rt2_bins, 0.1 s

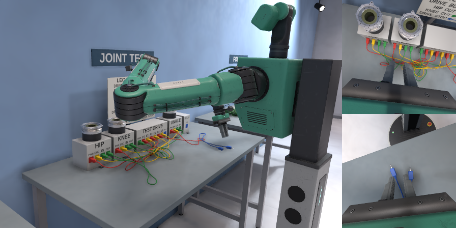R 386 -186 82, -37 1 -93, 2 100 0, 22. L 552 347 295, 37 6 -93, 15 -99 -1, 22. Camera -418 1121 537, 67 -71 -22, -72 -70 4

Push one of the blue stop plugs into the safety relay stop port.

0 125 125 123 128 128 137 205 128 128 128 128 128 128 205
